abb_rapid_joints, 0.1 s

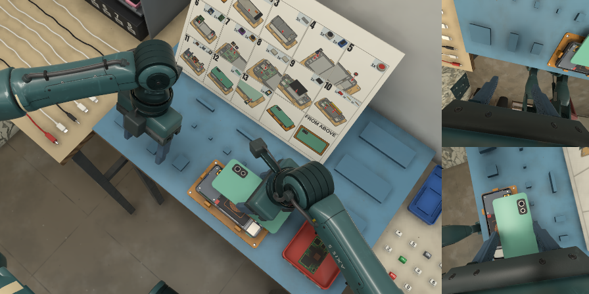R joints 70 5 -81 75 -100 73 -24, 460 108 55, -6 36 -93, 100 1 -6, 72. L joints 77 62 -79 102 97 -106 40, 384 321 123, -34 0 -94, -1 -100 0, 70. Torso joints 376. Base. Camera 260 39 861, 27 21 -94, 63 -78 1
T_ROB_R: MoveAbsJ [70.0,5.3,-80.8,75.2,-99.7,73.5,-23.6], vmax, fine, tool0;
T_ROB_R: g_MoveTo 71.6;
T_ROB_L: MoveAbsJ [76.8,62.0,-78.9,101.5,96.8,-106.2,40.4], vmax, fine, tool0;
T_ROB_L: g_MoveTo 70.4;
Set_torso [375.6];
Set_base [0.0,0.0,0.0];

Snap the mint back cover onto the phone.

T_ROB_R: MoveAbsJ [69.9,5.3,-80.5,74.7,-99.0,73.9,-23.8], vmax, fine, tool0;
T_ROB_R: g_MoveTo 91.1;
Set_base [0.0,-0.1,0.0];
